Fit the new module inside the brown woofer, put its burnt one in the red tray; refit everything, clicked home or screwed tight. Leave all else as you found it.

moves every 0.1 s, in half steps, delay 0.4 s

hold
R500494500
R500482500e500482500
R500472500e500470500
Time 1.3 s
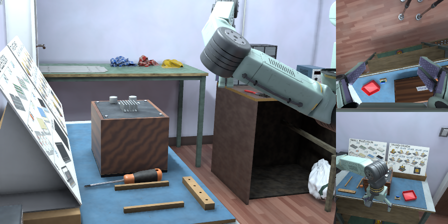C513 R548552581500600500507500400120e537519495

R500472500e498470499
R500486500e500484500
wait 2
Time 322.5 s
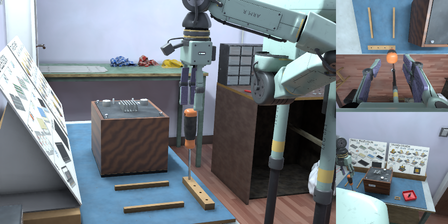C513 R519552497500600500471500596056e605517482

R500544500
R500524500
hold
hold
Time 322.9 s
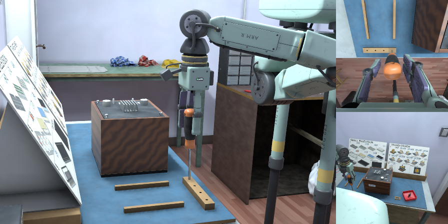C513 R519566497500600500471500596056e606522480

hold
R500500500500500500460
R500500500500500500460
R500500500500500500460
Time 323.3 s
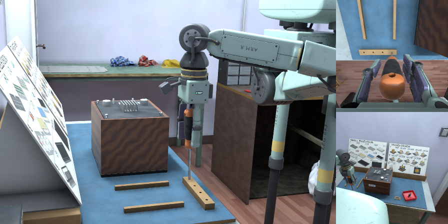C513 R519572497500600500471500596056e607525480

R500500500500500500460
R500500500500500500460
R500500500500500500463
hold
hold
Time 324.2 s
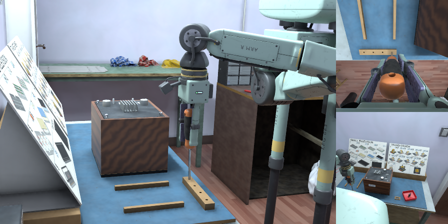C513 R519572497500600500471500596029e607525480

R500476500
R500452500
R500440500
R499448502
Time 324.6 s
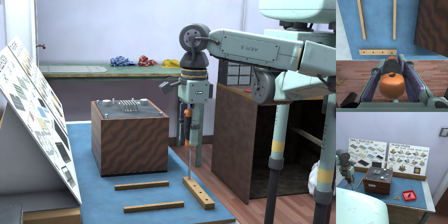C513 R519572497500600500471500596029e607525480

R500468500
R500488500
hold
hold
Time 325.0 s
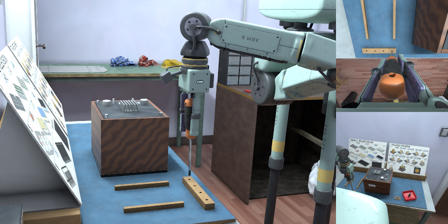C513 R519563497500600500471500596029e606520481

R500484500500482500500
R499464502500460500500
R495440504500436500500e490468511
R493428510500422500500e476482503
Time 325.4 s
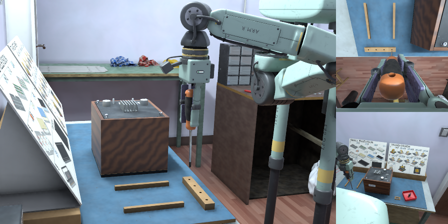C513 R519560497500600500471500596029e606519481

R487422516500412500500e460492495
R481424524498410499500e447494493
R472432533498410499500e439488496
R465438542500408500500e433486499
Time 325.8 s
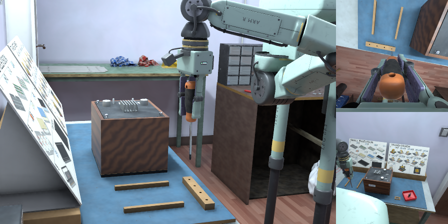C513 R519553497500600500447500584029e605514483

R458450550500408500500e430482504
R455464556500408500500e432478510
R452476558500410500500e437476513
R451484560500414500500e442474517
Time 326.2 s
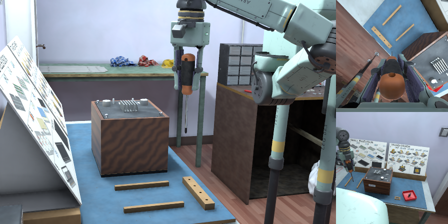C513 R515537502500600500406500535029e595512483

R461494550500430500500e460476517
R472498537502448501500
R485500519501470503500
R495500504
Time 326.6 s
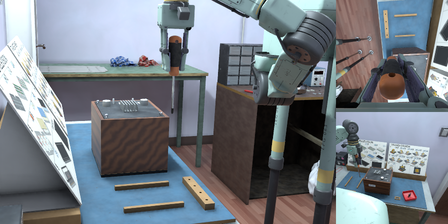C513 R506528514500600499405500468029e581507485

hold
hold
R500508500500490500500e494512495
R502516501500482500500e497512492
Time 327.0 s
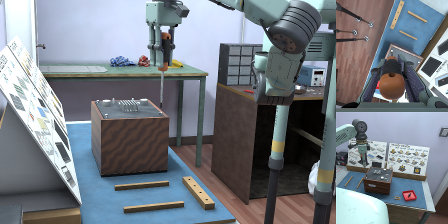C513 R500527523500600500425500434029e575502489

R502518501501486498500e503508495
R500516500500502500500e500508496
R498510499500544500500e486526488
R498504499500586500500e479532485
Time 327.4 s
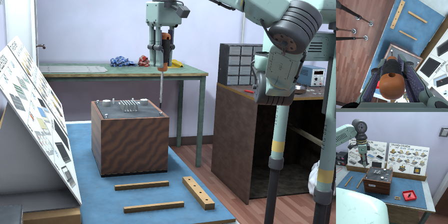C513 R499528522500600500427500432029e575503488

R498504499500608500500e483524489
R498504499500616500500e487522491
R498504499500616500500e491514495
R498504499500612500500e498504499
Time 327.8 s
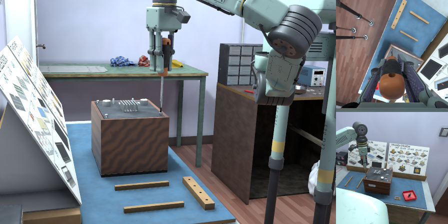C513 R500531522500600500422500437029e574506486

R499504502500614500500e498502499
R499502502500612500500e498502499
R499502502500614500500e500498500
R500502500500612500500e502496501
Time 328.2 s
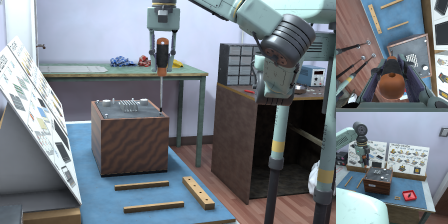C513 R499531522500600500401500512029e570510485

R500502500500610500500e500502500
R500502500500612500500e498504499
R499502502500614500500e500500500
R499502502500612500500e504494502
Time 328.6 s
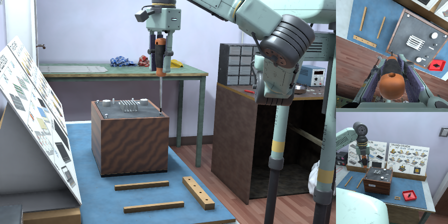C513 R499531523500600500443500582029e570510485

R502502501500612500500e500500500
R502502501500612500500e499504497
R502502501500614500500e500500500
R500502500500612500500e502498501
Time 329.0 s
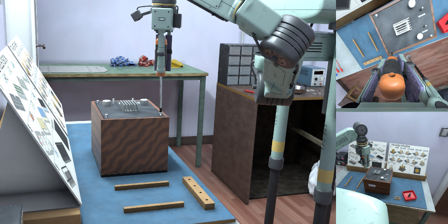C513 R499531523500600500531500595029e571510485

R500502500500612500500e500502500
R500502500500612500500e498504499
R501502498500612500500e503500499
R501502498500610500500e503498499
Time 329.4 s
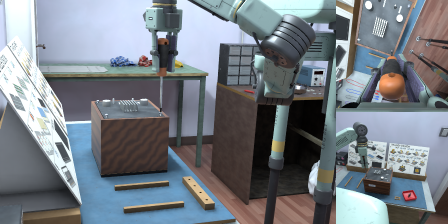C513 R499531523499600500586500551029e571510485

R501502498500610500500e498502499
R500502500500614500500e498504499
R500502500500612500500e502498501
R500502500500610500500e502496501
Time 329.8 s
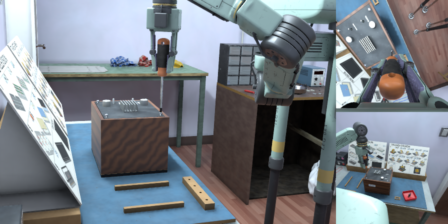C513 R500531523500600500593500462029e571510484

R499502497500610500500e495508497
R499502497500604500500e489516494
R498502499500566500500
R500502500500526500500
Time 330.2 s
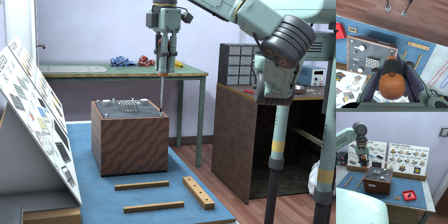C513 R500531523500600500534500406029e571510485

hold
hold
R500496500500490500500
R500492500500474500500
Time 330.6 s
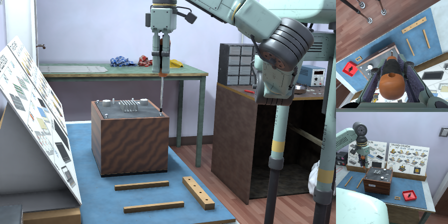C513 R500531523500600500476500403029e569513484

R500492500500442500500e524464515
R502494501500410500500e535450520
R501496503500398500500e522470514
R499498502500394500500e512482508
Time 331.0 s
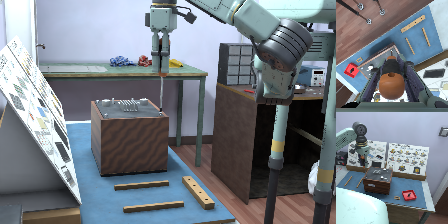C513 R500531523500600500477500403029e569512484

R498502499500394500500e507492504
R500500500500396500500e502498501
R499500502500396500500e496504498
R499498502500394500500e498500499
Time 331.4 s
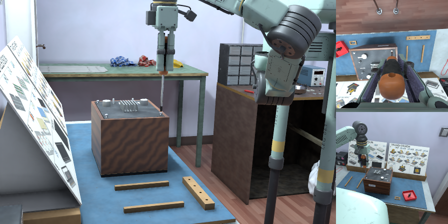C513 R500530523500600500533500406029e574505487

R499498502500394500500e500500500
R500500500500396500500e498502499
R498500499500396500500e496504498
R498500499500394500500e499498502
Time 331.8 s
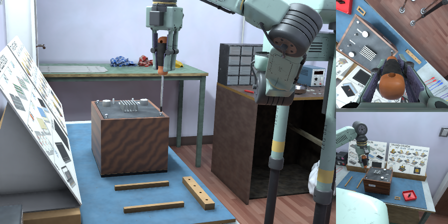C513 R500530523500600500590500456029e575504487

R498500499500392500500e499498502
R498498499498392499500e496504498
R498498499500394500500e496504498
R498500499500394500500e500500500
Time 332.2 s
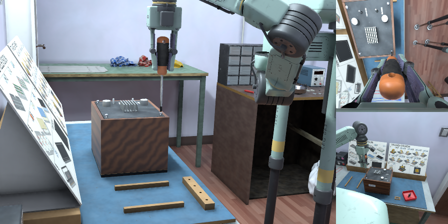C513 R499530523500600501592500540029e575504487

R500500500500394500500e502498501
R500500500498396499500e502498501
R501500498498392499500e503494504
R501498498500394500500e504496502
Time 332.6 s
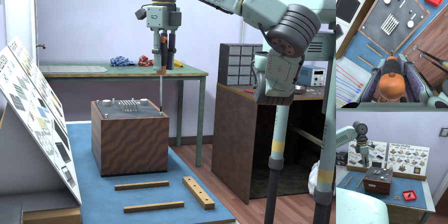C513 R499530523500600500546500589029e574505487

R501498498499396502500e501502498
R501500498500394500500e497506496
R500500500500396500500e500502500
R500500500500400500500e500500500
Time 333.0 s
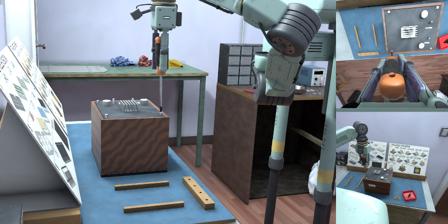C513 R499530523500600500460500592029e575504488

R501506498500422500500e504498500
R501510498500456500500e500508496
R500508500500520500500e484528487
R499504502500578500500e472538484
